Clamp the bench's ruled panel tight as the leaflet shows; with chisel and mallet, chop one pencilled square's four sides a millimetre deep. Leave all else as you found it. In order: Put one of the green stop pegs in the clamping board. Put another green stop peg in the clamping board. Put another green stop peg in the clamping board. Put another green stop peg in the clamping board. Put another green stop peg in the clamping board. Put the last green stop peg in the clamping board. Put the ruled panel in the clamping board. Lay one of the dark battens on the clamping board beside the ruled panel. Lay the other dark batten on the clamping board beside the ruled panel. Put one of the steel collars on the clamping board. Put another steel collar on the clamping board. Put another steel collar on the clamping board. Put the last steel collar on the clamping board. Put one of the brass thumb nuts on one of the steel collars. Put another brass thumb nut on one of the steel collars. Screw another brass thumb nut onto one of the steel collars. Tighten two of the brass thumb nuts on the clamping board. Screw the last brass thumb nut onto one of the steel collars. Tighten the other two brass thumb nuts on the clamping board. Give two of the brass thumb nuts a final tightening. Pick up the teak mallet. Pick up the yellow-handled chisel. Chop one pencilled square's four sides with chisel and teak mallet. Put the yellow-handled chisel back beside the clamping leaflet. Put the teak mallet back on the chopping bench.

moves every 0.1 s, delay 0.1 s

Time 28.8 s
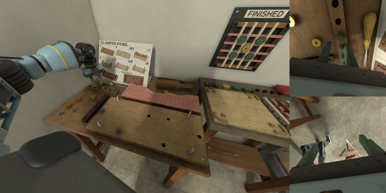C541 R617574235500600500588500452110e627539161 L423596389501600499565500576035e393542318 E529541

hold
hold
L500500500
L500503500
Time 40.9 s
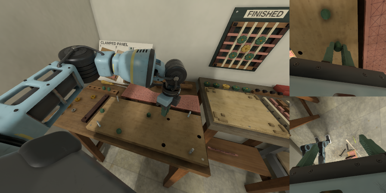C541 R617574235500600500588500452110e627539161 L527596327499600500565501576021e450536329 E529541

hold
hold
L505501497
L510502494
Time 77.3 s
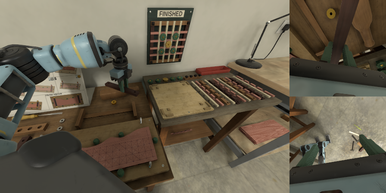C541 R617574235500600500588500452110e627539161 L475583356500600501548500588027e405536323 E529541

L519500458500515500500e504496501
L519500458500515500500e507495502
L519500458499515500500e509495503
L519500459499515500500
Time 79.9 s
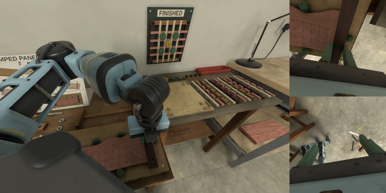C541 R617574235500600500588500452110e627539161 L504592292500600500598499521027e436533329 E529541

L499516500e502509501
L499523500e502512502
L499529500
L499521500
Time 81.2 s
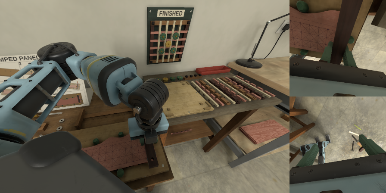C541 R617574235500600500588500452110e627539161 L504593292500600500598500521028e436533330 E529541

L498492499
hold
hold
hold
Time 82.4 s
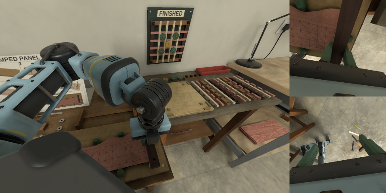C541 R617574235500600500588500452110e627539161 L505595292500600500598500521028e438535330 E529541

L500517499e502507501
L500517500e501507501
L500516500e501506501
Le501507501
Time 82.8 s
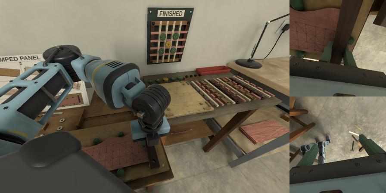C541 R617574235500600501588500452110e628539161 L505598292500600501598500521028e439536330 E529541

hold
hold
L500503500
L500494500
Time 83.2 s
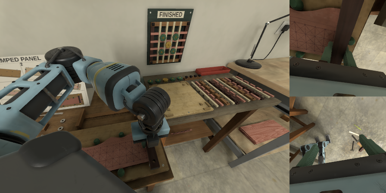C541 R617575235500600500588500452110e628539161 L505599292499600501598500521028e439537330 E529541

L500485500
L499478500
L496481500500501500500
L494486500
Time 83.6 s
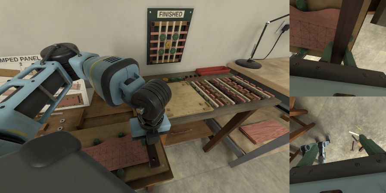C541 R617575235500600500588500452110e627539161 L505593292500600500598500521028e438534330 E529541

L495493500500501500500
hold
hold
hold
L504504500500499500500
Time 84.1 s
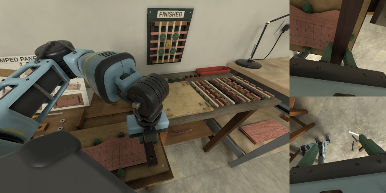C541 R617575235500600500588500452110e627539161 L503590292500600500598500519028e436533330 E529541

L507508500
L506508500
L502506500
L500505500
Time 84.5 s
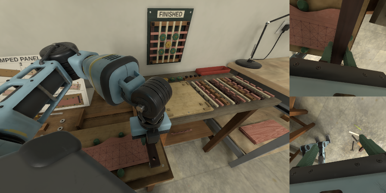C541 R617575235500600500588500452110e627539161 L505593292500600500598500520028e438534330 E529541

L499506500
L500510499
L500514499e502504501
L500517500
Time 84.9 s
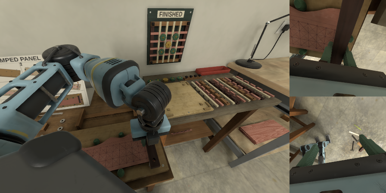C541 R617575235500600500588500452110e627540161 L505597291500600500598500520028e439536330 E529541

L499516500
L500512500
hold
hold
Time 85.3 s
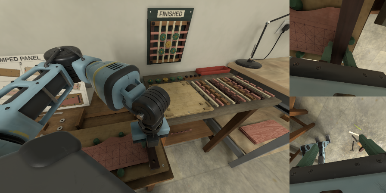C541 R617574235500600501588500452110e628539161 L505599292500600500598500520028e439537330 E529541

hold
L500503500
L500494500
L500484500
L499478500
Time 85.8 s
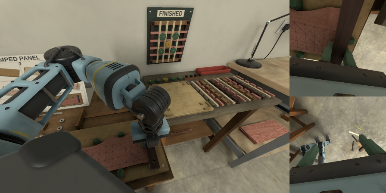C542 R617574235500600500588500452110e627539161 L505598291500600500598500520028e438536330 E529541

L496480500
L494486500
L495493500
L498497500
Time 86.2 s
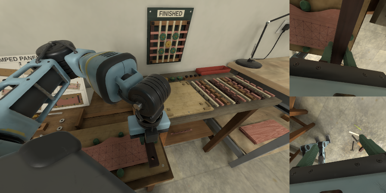C541 R617574235500600500588500452110e627539161 L503590291500600500598500520028e436532329 E529541

hold
hold
L500508497
L500516495e504504501
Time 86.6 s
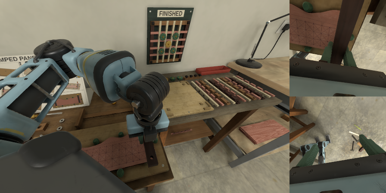C541 R617574235500600500588500452110e627539161 L503590291500600500598500520028e436533329 E529541

L500519494
L500516495
L500512497
L500508499500500500510
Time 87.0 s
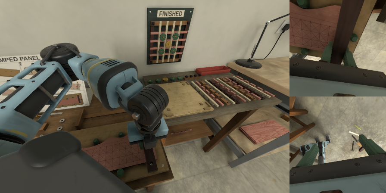C541 R617574235500600500588500452110e627539161 L503597289500600500598500520028e438535330 E529541

L500504499500500500507
L500502500
hold
L500499500
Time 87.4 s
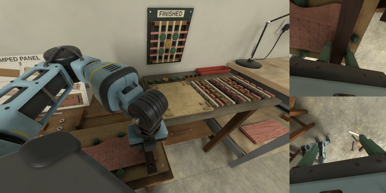C541 R617574235500600500588500452110e627539161 L503599289500600500598500520035e438536330 E529541

L500493500
L500487500
L500485500
L500486501
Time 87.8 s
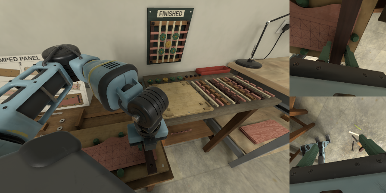C541 R617574235500600500588500452110e627539161 L503596289500600500598500520035e438535330 E529541

L500492501
L500497500
hold
L500500500500500500466
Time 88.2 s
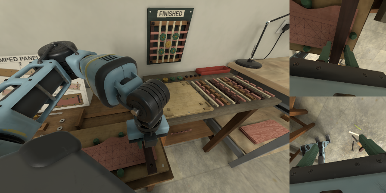C541 R617574235500600500588500452110e627539161 L503592289500600500598500520035e438533330 E529541

hold
hold
hold
L500498500
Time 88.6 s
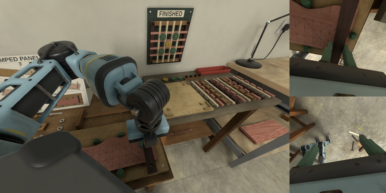C541 R617574235500600500588500452110e627539161 L503592289500600500598500520027e438533330 E529541

L500494501
L499493504
L498496508
L499498508
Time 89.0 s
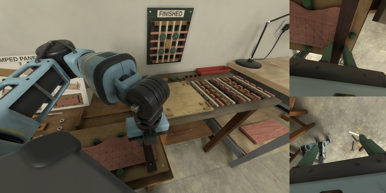C541 R617574235500600500588500452110e627539161 L503590290500600500598500520027e437532329 E529541

hold
hold
hold
L499501500
L499504500
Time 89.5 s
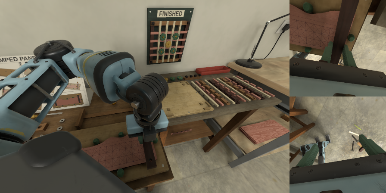C541 R617574235500600500588500452110e627539161 L502590292500600500598500520027e435532329 E529541

L500506500
L501506500
L500505500
L500505500
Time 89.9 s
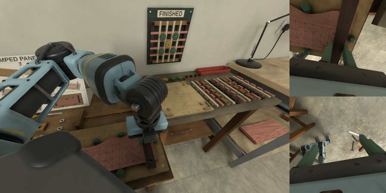C541 R617574235500600500588500452110e627539161 L503592292500600500598500520027e435534330 E529541

L500506500
L500506500
L500505500
L500505500e500500500
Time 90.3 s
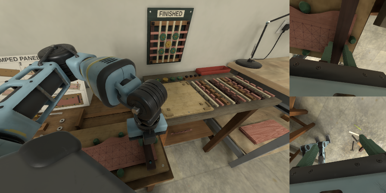C541 R617574235500600500588500452110e627539161 L502595292500600500598500520027e436535330 E529541

L500505500e499500501
L500505500e500501500
L500506500
L500506500
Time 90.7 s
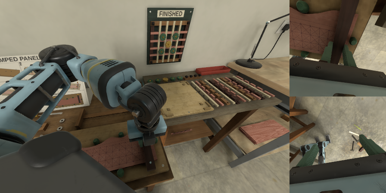C541 R617574235500600500588500452110e627539161 L502597292500600500598500520027e436536330 E529541

L500505500
L500505500
L500506500
L500506500
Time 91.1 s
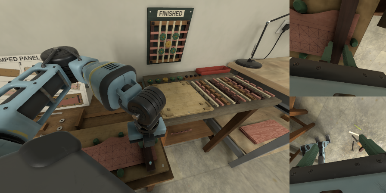C541 R617574235500600500588500452110e627539161 L502600292500600500598500520027e436538330 E529541

hold
hold
L500500500
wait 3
L500500500500500500510
L500500500500500500508
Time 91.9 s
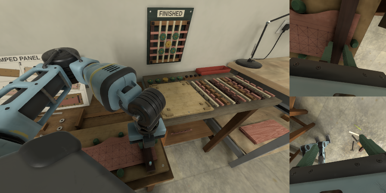C541 R617574235500600500588500452110e627539161 L502600292500600500598500520027e436538330 E529541

hold
hold
L500497500
L500489500
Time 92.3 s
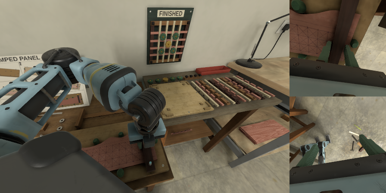C541 R617574235500600500588500452110e627539161 L502600292500600500598500520035e436538330 E529541

L500481500
L500478500
L500481500
L500489500
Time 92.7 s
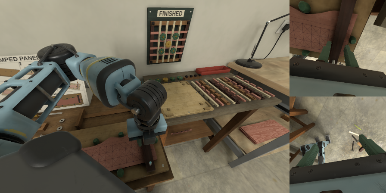C541 R617574235500600500588500452110e627539161 L502594292500600500598500520035e435534330 E529541

hold
hold
hold
B500498504
B500494512
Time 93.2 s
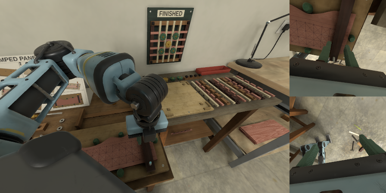C541 R617574235500600500588500452110e628539161 L502591292500600500598500520035e435533329 E529541

B501488523
B502481533
B502476543
B503472551
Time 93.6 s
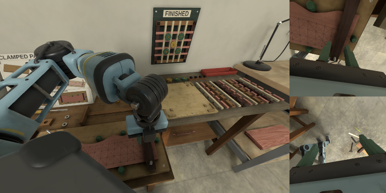C542 R617574235500600500588500452110e630539163 L502591292500600500598500520035e434533328 E529541

B504469558
B504466562
B504465565
B504464566
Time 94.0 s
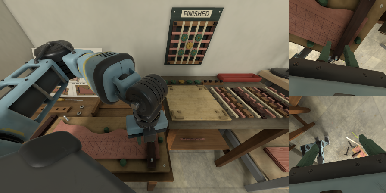C541 R617574235500600500588500452110e628539161 L502591292500600500598500520035e435533329 E529541

B504465565
B504467562
B503470557
B503473550
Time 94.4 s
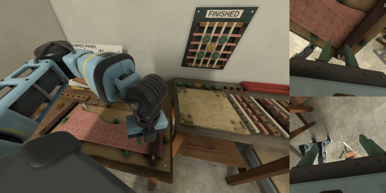C541 R617574235500600500588500452110e627539161 L502591292500600500598500520035e435533330 E529541

B502477542
B502482533
B501488522
B500494511
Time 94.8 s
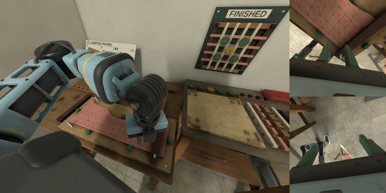C541 R617574235500600500588500452110e627539161 L502591292500600500598500520035e435533330 E529541

hold
hold
hold
hold
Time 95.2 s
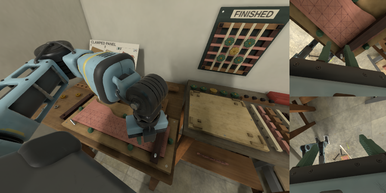C541 R617574235500600500588500452110e628539161 L502591292500600500598500520035e435533330 E529541

hold
hold
L499500501500499500507
L494498506500495500500
L487496511500490500500
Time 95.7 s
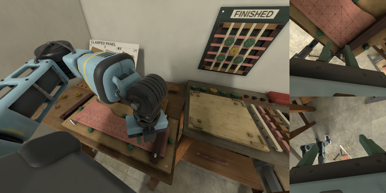C541 R617574235500600500588500452110e627539161 L502591292500600500598500522042e434533329 E529541

L482495516500485500500
L479495519500482500500
L478496520500482500500
L477496520500482500500
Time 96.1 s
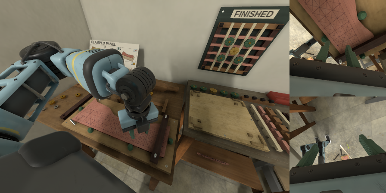C541 R617574235500600500588500452110e627539161 L495589298500600500592500540042e424533328 E529541

L477496520500481501500e468500492
L477497519500481501500e471498490
L477498519500481500500
L476498519500482500500
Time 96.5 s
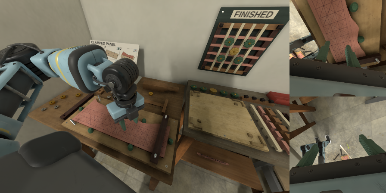C541 R617574235500600500588500452110e627539161 L485587307500600500577500564042e410533325 E529541

L476498520501482500500
L476500519501481501500
L477500519500481501500
L476500519500482500500
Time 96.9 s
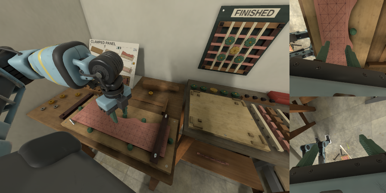C541 R617573235500600501588500452110e627539161 L474586316500600500553500585042e395536318 E529541

L476501519500482500500e477505486
L476502518500482500500e480504486
L475502518500481501500e480505486
L475502518500481501500e481506486
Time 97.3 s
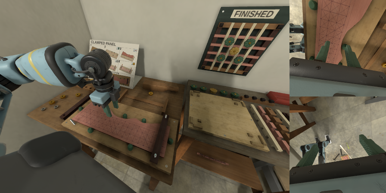C541 R617574235500600500588500452110e627539161 L463587324500600499528500596042e386539312 E529541

L476501519501482500500e484503486
L476502518501482500500e485505487
L475502518500482500500e486507487
L475502519500481501500e488504488
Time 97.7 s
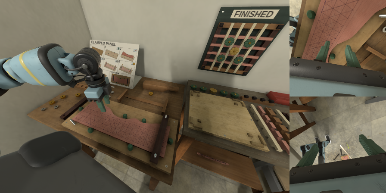C541 R617574235500600500588500452110e627539161 L454588331500600500504500600042e381541308 E529541

L476502519500481501500
L476502518500482500500
L475503517500482500500
L475503518501482501500
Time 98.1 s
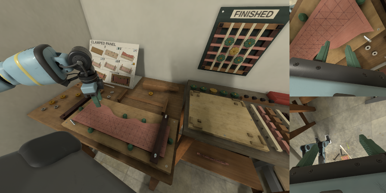C541 R617574235500600500588500452110e627539161 L442589340501600499473501596042e375543302 E529541

L475503518501481501500
L476504517500481500500
L476505517500482500500
L475505517500482500500
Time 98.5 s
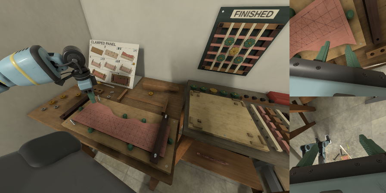C541 R617574235500600500588500452110e627539161 L431590348500600499447501585042e372545298 E529541

L475506516501482500500
L475506516501482501500
L475507516500481501500
L475508516500481500500
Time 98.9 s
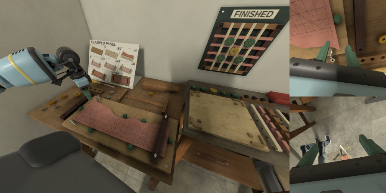C541 R617574235500600500588500452110e627539161 L422593354500600500428500570042e371546297 E529541

L475508515500482500500
L476508514500482501500
L479507512501485501500
L484505510501489500500
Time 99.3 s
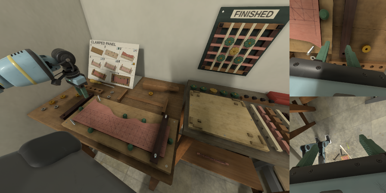C541 R617574235500600500588500452110e627539161 L410597361500600499410500544042e370546296 E529541

L491503506500493500500
hold
hold
hold
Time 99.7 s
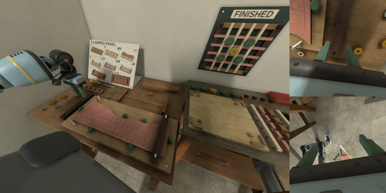C541 R617574235500600500588500452110e627539161 L406598364500600500407500536042e370546296 E529541

L499506494
L497513489501500500500
L496517488
L497517490
